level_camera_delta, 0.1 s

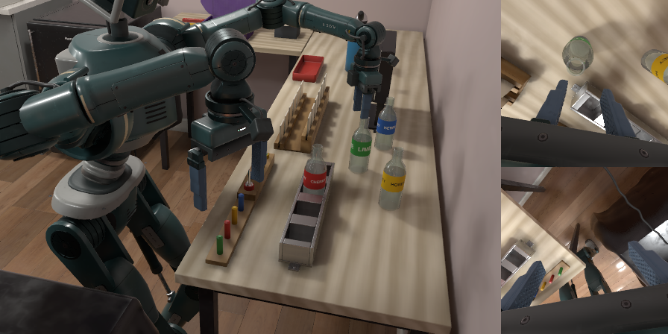R -24 429 692, 0 100 0, -71 0 -71, 110. L 313 573 1334, 0 100 -1, 19 -1 -98, 44. Base. Camera 773, 1 49 87, 100 -2 0

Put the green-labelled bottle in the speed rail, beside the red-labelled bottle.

R500500500 L516502521500503499500
